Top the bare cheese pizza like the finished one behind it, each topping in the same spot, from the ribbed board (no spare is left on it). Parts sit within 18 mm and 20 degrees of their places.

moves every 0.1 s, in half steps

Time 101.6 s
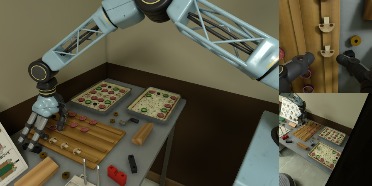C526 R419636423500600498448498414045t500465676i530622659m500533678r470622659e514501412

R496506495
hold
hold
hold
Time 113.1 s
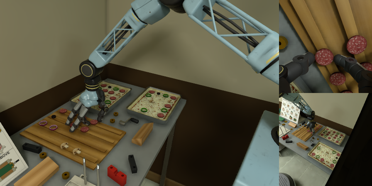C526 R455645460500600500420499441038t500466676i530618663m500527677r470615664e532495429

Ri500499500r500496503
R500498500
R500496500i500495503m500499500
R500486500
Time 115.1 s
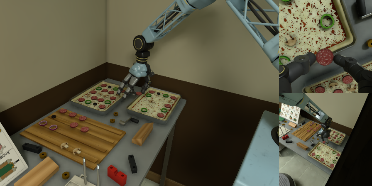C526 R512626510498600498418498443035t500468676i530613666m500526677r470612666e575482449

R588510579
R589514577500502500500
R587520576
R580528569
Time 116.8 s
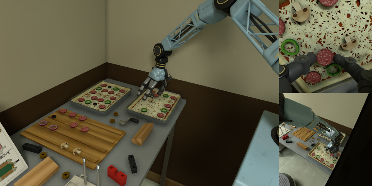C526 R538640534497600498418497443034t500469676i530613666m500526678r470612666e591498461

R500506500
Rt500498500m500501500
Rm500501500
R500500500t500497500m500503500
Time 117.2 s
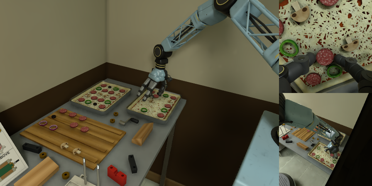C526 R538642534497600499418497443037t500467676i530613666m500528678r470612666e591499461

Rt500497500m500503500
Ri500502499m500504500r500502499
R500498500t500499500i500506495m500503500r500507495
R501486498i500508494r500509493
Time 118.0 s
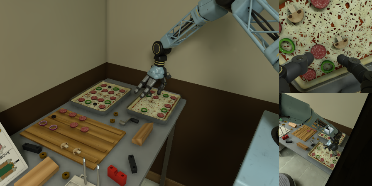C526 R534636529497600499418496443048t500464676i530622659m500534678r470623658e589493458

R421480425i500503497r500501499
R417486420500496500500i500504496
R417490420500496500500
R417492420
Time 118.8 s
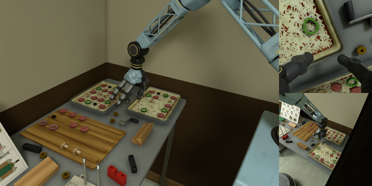C526 R501632497498600499420498440049t500463676i530622660m500535678r470624657e567482445

R416498419500496500500
R417500420
R417500420500498500500
R416502419500498500500
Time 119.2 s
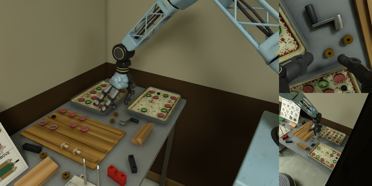C526 R484632481498600499421498439049t500463676i530622660m500535678r470624657e556481439

R416502419500496500500
R417502420
R417504420500498500500
R417508420500498500500
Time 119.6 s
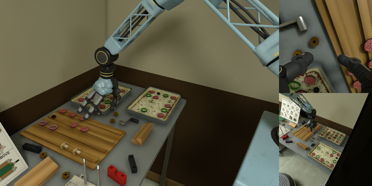C526 R469632467499600500422499437049t500463676i530622660m500535678r470624657e543482431

R417510420500496500500
R423512426
R434516435500498500500
R452518452500498500500
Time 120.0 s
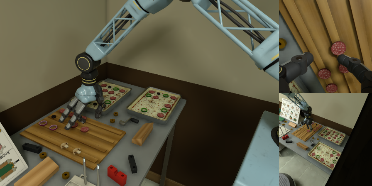C526 R452635449499600500423499436049t500463676i530622660m500535678r470624657e532486423

R467518469
R483512485
hold
R500500500
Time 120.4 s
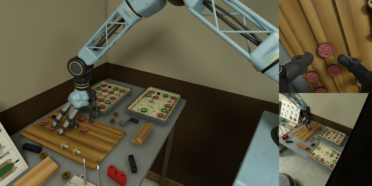C526 R447638445500600500424500436049t500463676i530622660m500535678r470624657e528489421

hold
R501504498
R501520498
R504536498t500501500i500503497m500498500
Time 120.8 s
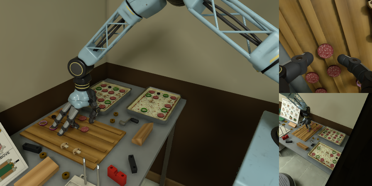C526 R447639445499600500424499435049t500463676i530622660m500535678r470624657e528489421

R503540499t500502500i500502498m500496500r500499501
R500530500t500503499i500499500m500495499r500494505
R500514500t500501500i500504497m500499500r500501500
Ri500503497m500501500
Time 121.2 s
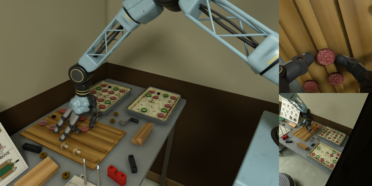C526 R448645445499600500424499436043t500465675i530619662m500531678r470621660e526493422

Ri500506494
Rm500499500
Rt500504500m500496500
hold
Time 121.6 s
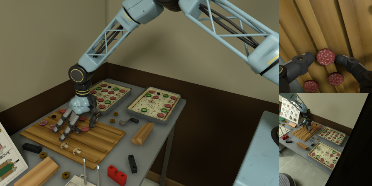C526 R448645445500600500424500435041t500466675i530619662m500530678r470624657e526493422

Rm500496500
Rt500504500m500496500
hold
Rt500501500m500499500
Rt500502500i500502498m500496499r500496504
Ri500501500r500493506
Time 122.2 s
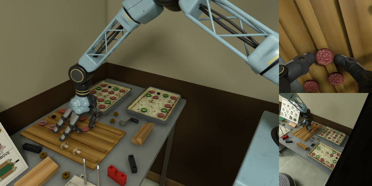C526 R448645445500600500424500435037t500467676i530618663m500527678r470623659e526493422

Rt500503499i500499500r500493506
Ri500499500
Ri500496503r500496503
Ri500494505
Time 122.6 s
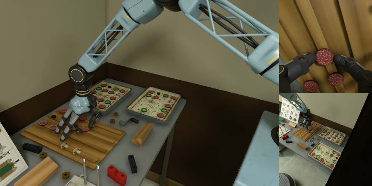C526 R448645445500600500424500435036t500468675i530616664m500526678r470616664e526493422

R501500498t500503500r500497502
R501488498r500497502
R503474502t500502500i500500499
R520458517
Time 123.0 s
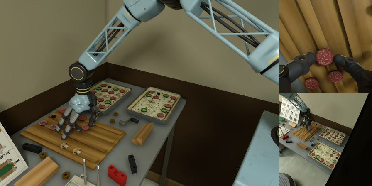C526 R448642445499600500424499435035t500468676i530612667m500526678r470613666e527491422

R540452534i500501499
R564458552
R580470564
R589480570
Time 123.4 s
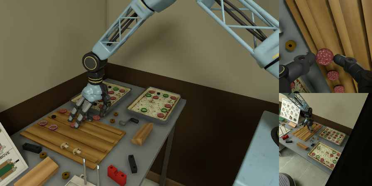C526 R462634456499600500424499435035t500468676i530613666m500526678r470613666e537483426

R591486571497500501500
R589488570
R588492571
R588494571
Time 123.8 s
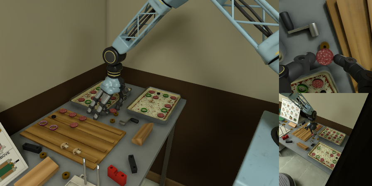C526 R480632470498600499424498435035t500468676i530613666m500526678r470613666e550479434

R590496572
R591498571e568498538
R591500571e569500537
R590502572e566504535
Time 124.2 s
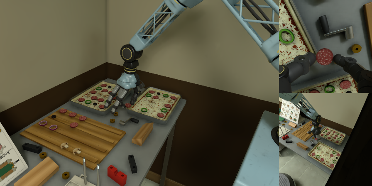C526 R496632483498600499424498435035t500468676i530613666m500526678r470613666e564479441

R588504571e561506530
R587508569500500500500e561508530
R587510569e560512529
R583514564e555516528
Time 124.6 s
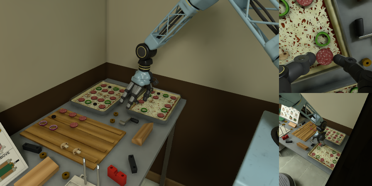C526 R516633499498600498424498435035t500468676i530613666m500526678r470613666e577480448

R573518558500500500500e547518526
R553520544t500503500e533518522
R535520528500500500500e519516516
R517514510e508510507
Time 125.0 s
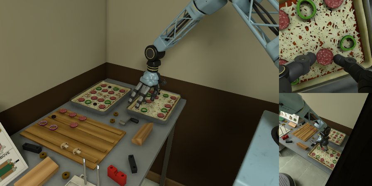C526 R525637507498600498424497435034t500469676i530613666m500526678r470613666e584484453

Re502504501
Rm500497499
hold
R499502502
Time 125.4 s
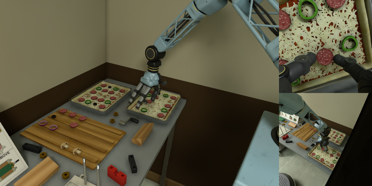C526 R526637507498600498424497435034t500469676i530613666m500526677r470613666e585485453

R498512503
R497522505m500498500
R496522502t500501500m500499500
R497514501t500499500m500501500
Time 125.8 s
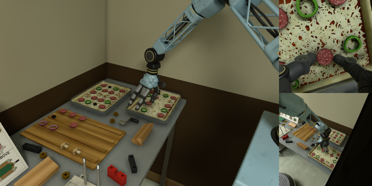C526 R525641508498600498424497435034t500469676i530613666m500526678r470613666e584487454

R499506497
R501504498t500498500m500501500
Rm500501500
Rt500497500m500503500
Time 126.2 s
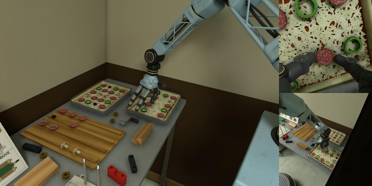C526 R525642508498600498424497435037t500467676i530613666m500528678r470613666e583488454

Rt500496500m500504500
Rt500497500i500503498m500504500r500503498
R498498499t500499500i500507494m500503500r500507494
R500486500i500509493m500502500r500509493
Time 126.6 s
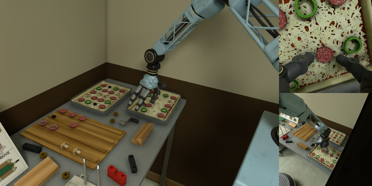C526 R525642508498600498424497435045t500464676i530617663m500532678r470617663e583488454

R497472498t500499499i500508494m500502500r500508494
R478460489i500506496m500503500r500505496
R453458477r500502498
R427464466500502500500t500499500r500501499
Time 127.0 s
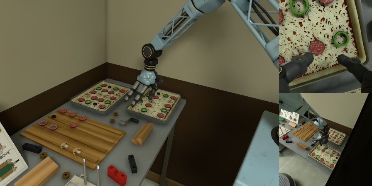C526 R521635506498600498424497435048t500464675i530623658m500535678r470622659e582484451

R411472458i500502498r500504497
R404482454500502500500
R402486453501502498500r500502498
R403492451501502498500
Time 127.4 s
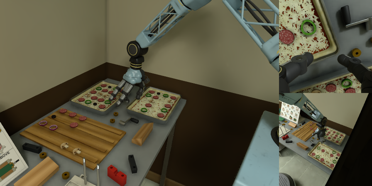C526 R500630496498600499423498437049t500463676i530623659m500535678r470625657e570482446

R402494453500502500500
R401496455500502500500
R402498453500502500500
R402500450500502500500
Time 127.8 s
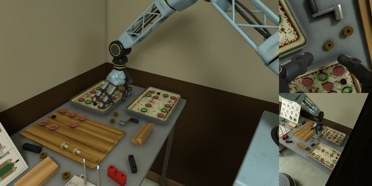C526 R480630486499600499422498438049t500463676i530623659m500535678r470625657e557484441

R402502450502502501500
R402504453502502501500
R402506453500502500500
R402510453500502500500
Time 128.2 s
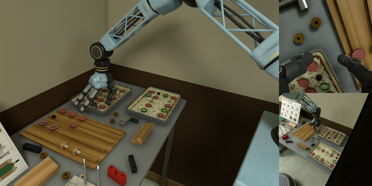C526 R460631476499600499421499439049t500463676i530623659m500535678r470625657e543489436

R404512454
R412518456502502501500
R424522464
R445528474500502500500
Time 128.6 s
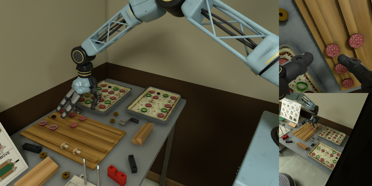C526 R444634468500600500420499440049t500463676i530623659m500535678r470625657e531498430

R465526484
R485518493
R497506498502500501500
hold
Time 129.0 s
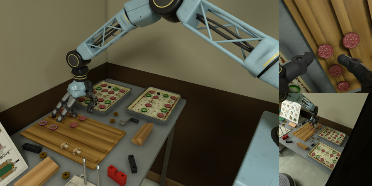C526 R440638466500600500419500441049t500463676i530623659m500535678r470625657e527502429

R500498500
R500504500
R500520500
R502536501t500501500i500502498m500499500
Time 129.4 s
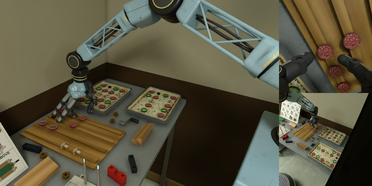C526 R440639466500600500420500441049t500463676i530623659m500535678r470625657e526503429

R502538501m500497500r500499501
R502526501t500503500i500499501m500495499r500494505
R500512500t500500501i500503497m500499500r500500499
R500504500t500503500i500501499m500496500r500499501
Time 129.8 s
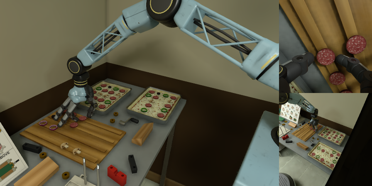C526 R440645467499600500420500441045t500464676i530622660m500532678r470622659e525507430

Rt500500501i500504497m500501500r500504497
Rt500502500i500503497m500499500
Rt500501500m500497501
hold
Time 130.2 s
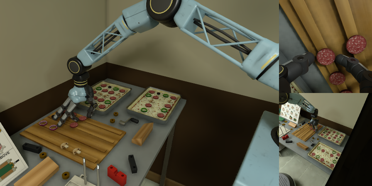C526 R440645467499600500420499441042t500465676i530624657m500531678r470625657e525507430

Rm500495500
Rt500503499m500498499
Rt500504499i500495504m500496499r500497503
Ri500493506r500495505
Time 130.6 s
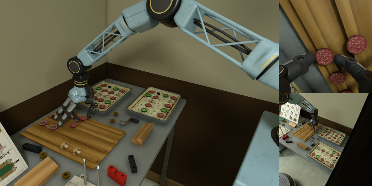C526 R440645467499600500420500441038t500466676i530623658m500527678r470625657e525506430

Ri500493506m500498499r500494505
Ri500493505r500495504
Ri500493505r500498502
hold
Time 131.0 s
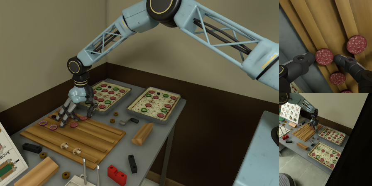C526 R440645467500600500420500441037t500466676i530613666m500526677r470616665e525507430

Ri500497502
R500498500
R500494500
R500484500
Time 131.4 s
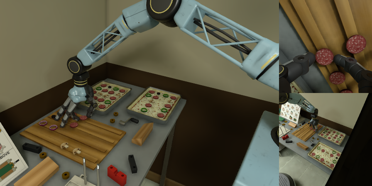C526 R440644467499600500420500441036t500467676i530611667m500527677r470617663e525506430

R503472502i500501500m500498500
R518454509
R537442520i500501500
R566440537499502502500
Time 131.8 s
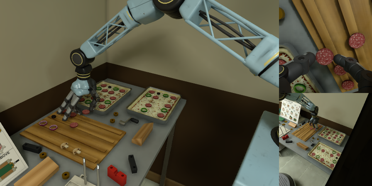C526 R443636468499600500420500441036t500468676i530613667m500527677r470617663e529499430

R587452550i500501499
R601466558t500502500i500503498
R603474557i500502498
R603482557
